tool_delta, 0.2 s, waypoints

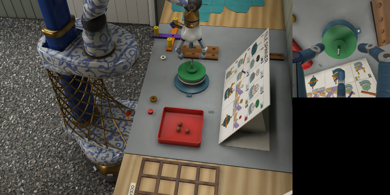R 116 1064 1226, 0 100 -1, 90 0 43, 79, tips 0 -47 146, 41 24 146, -41 24 146. Base. Camera 1228, -5 73 68, 100 7 0

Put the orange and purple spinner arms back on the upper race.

R544508486500501497502t500499500i501501500m499501500 B500500500
